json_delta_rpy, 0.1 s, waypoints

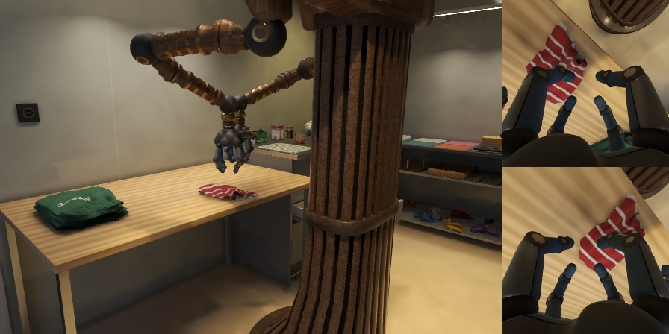R 612 -138 954, -5 6 -100, 11 99 5, 64, tips 0 -43 178, 42 0 178, 0 41 178, -41 0 178. L 482 42 961, 3 -4 -100, -100 8 -3, 61, tips 0 40 179, 40 0 179, 0 -40 179, -40 0 179. Base. Camera -684 1085 1319, 69 -69 -22, -71 -70 0

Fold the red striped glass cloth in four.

{"right": {"position": {"x": 11.7, "y": -0.2, "z": 1.5}, "rotation": {"roll": -0.3, "pitch": 0.1, "yaw": 4.6}, "grip": 0.32, "thumb": {"thumb_x": 0.0, "thumb_y": 1.0, "thumb_z": -0.5}, "index": {"index_x": -3.2, "index_y": 0.0, "index_z": -1.3}, "middle": {"middle_x": 0.0, "middle_y": -2.5, "middle_z": -1.0}, "ring": {"ring_x": 2.5, "ring_y": 0.0, "ring_z": -1.0}}, "left": {"position": {"x": -3.8, "y": -6.7, "z": 0.3}, "rotation": {"roll": 0.4, "pitch": -0.3, "yaw": 3.0}, "thumb": {"thumb_x": 0.0, "thumb_y": -0.8, "thumb_z": 0.0}, "index": {"index_x": 0.1, "index_y": 0.0, "index_z": 0.0}, "middle": {"middle_x": 0.0, "middle_y": -0.1, "middle_z": 0.0}, "ring": {"ring_x": -0.1, "ring_y": 0.0, "ring_z": -0.1}}, "base": {"forward": 0.2, "left": 0.4, "turn_left": 0.0}}
